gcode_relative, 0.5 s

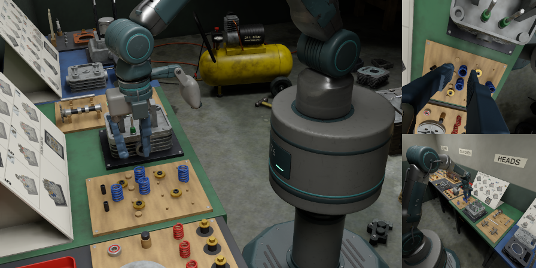R 570 177 76, 0 -1 -100, -100 -1 0, 32. Base. Camera 668 1071 635, -22 -83 -51, -96 27 -4

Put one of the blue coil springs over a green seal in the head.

G91 G1 X-0.4 Y8.1 Z-17.4 A-0.3 B0.1 C-1.3 S32.2
